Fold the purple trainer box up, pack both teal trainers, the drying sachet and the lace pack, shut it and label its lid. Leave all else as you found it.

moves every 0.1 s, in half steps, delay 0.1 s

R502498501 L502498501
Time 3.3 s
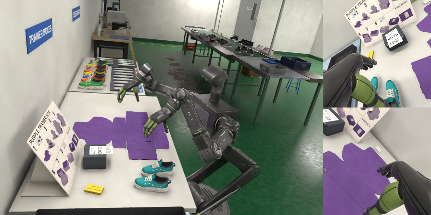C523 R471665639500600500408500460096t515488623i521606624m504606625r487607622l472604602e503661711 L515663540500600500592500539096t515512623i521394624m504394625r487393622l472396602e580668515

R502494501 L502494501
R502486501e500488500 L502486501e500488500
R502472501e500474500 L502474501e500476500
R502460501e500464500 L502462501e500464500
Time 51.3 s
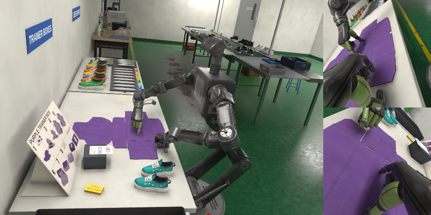C523 R490714636499600495506495400080t514479617i515605624m506543574r490540566l478539559e521670729 L528716591490598518544521413028t516483607i516423608m506456574r490460566l479461560e599651518

hold
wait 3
L496500513
L494500525500500498500
Ri502487503 L495500519
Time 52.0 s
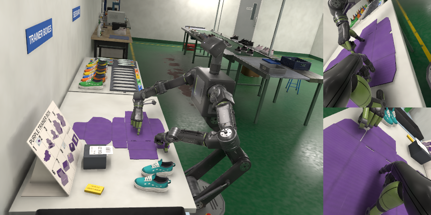C523 R490714636499600495506495400080t514479617i515605624m506543574r490540566l478539559e521670729 L528716591490598518544521413028t516483607i516423608m506456574r490460566l479461560e598651519

L497500508
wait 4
Lt501501500
L497500504
Ri501486504 L497500508
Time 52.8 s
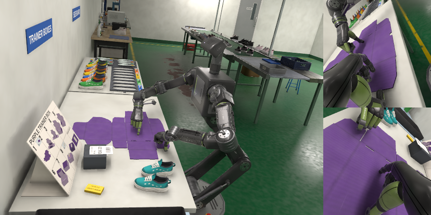C523 R490714636499600495505495400080t515479617i516605624m506543574r490540566l478539559e521670729 L528716595491598519544521413028t516483607i516423608m506456574r490460566l479461560e597653519

L496500510
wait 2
Lt500499500
Ri500487503
hold
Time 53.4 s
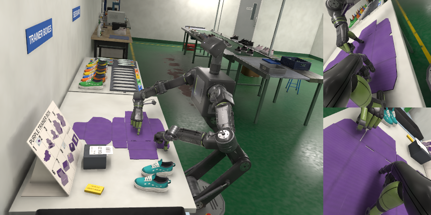C523 R490714636499600495506495400080t514479617i515604624m506543574r490540566l478539559e521670729 L528716595491598518544520413030t516484607i516423608m506456574r490460566l479461560e597653519

hold
Lt501498499
hold
Ri501487503
L497498506t500498499
L497494506
L495488505
L495482507
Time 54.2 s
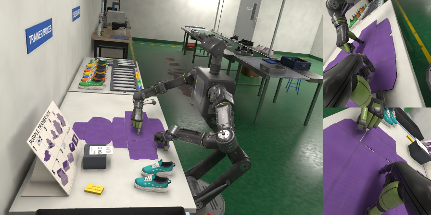C523 R490714636499600495506495400080t514479617i515605624m506543574r490540566l478539559e521670729 L528715595491598518544520413029t516484607i516423608m506456574r490460566l479461560e597653519

L494478509t501498499
L494474511
L496470513t500497499
L495470517
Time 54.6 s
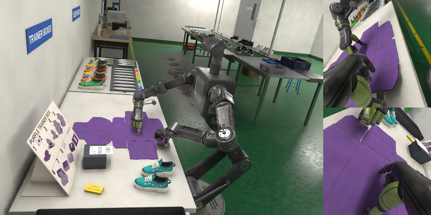C523 R490714635499600495506495400080t514479617i515605624m506543574r490540566l478539559e521670729 L528711596491598518544520413029t516484607i516423608m506456574r490460566l479461560e596652519

L495474515
L496484499
L499506484
L500544476t500501500
